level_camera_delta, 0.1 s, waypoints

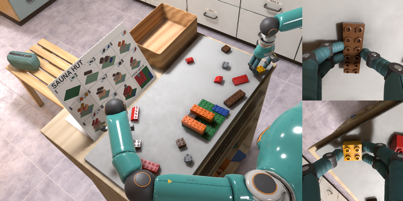R 351 1054 918, 1 100 1, -90 1 -43, 32, tips 0 -25 145, 12 25 146, -12 24 146. L -225 1054 586, 0 100 -1, 7 1 100, 25, tips 0 21 145, 12 -21 146, -12 -21 146. Base. Camera 1951, -10 80 59, 99 13 0

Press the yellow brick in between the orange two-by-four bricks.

R500501500500500500495t500503500i500497500m500496500 L500501500501502500486t500476490i500521491m500520493 B500500500
